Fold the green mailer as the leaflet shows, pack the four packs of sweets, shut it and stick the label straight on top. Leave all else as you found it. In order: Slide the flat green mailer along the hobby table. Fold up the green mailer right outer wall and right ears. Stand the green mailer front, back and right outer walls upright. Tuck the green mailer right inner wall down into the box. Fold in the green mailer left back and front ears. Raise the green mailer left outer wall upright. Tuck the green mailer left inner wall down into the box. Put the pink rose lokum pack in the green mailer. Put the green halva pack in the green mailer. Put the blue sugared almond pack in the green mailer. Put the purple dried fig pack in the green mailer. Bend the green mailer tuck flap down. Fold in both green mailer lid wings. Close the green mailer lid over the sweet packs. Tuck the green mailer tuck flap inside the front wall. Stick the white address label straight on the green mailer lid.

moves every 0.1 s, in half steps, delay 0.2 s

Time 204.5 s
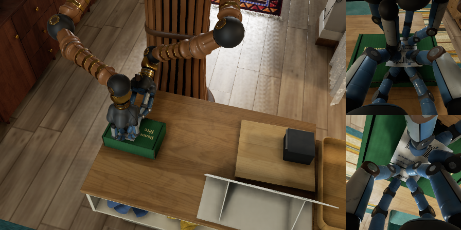C552 R457794458499600498580500441024t500478679i521499679m500521679r479500679e392722540 L464790478472548417422438491028t500523678i521499677m500476678r477498677e555692496

Ri504501501 Li506502502
Rt500498500r497499501 Li507503503
Rm499503501 L499498502m500501501r493502503
L499496502i507503502
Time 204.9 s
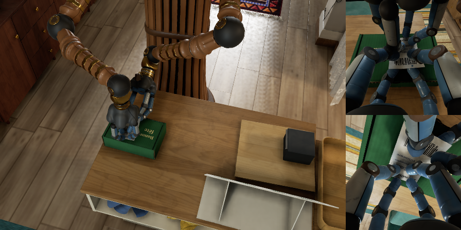C552 R457794458499600498580500441024t500478679i522500679m500521678r479500678e392722540 L464790478472548417422438491031t500524679i523498678m500474679r474500677e555692496

Rt500499501i504501502 L499494502i507504502
Rm499504502r496499502 L498492499i506505502m500501499r496500502
Rt500501499i498501499m500498499r502500499 L498492499i506506503r499499502
Rt500504498i492500497m500492497r507500497 L500492500r503498500
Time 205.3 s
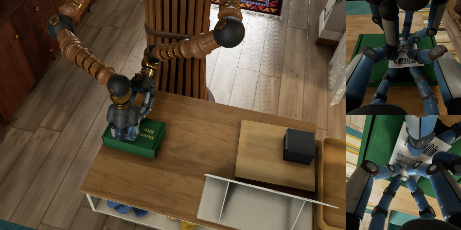C552 R457794458500600498580499441024t500478678i522500679m500522678r479500678e392722540 L464789478472548417422438491030t500524679i524497678m500475679r469502680e555691496

Ri493500497m500493497 L501492503i506507503r506498499
R502512505t500503499i496500498m500494498 L502492505i505507502r506499498
Rm500498499 L504492511i504507502
Rt500495503i510500504m500507503r493500503 L508494517i504507502
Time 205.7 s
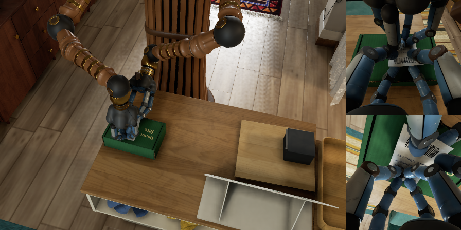C552 R457794458499600498580500440014t500482676i514500675m500515676r485500676e392722540 L464788479472548417422438491030t500524679i526498679m500475679r473500680e555691496

Rt500494504i513500505 L510496522
Rt500493505i513500505m500508503r492500503 L512498527i502502500
Ri511500504m500507503r493500503 L512498532i497497499
R503512503t500493504i509500504m500506503r494500503 L513498534i496495498
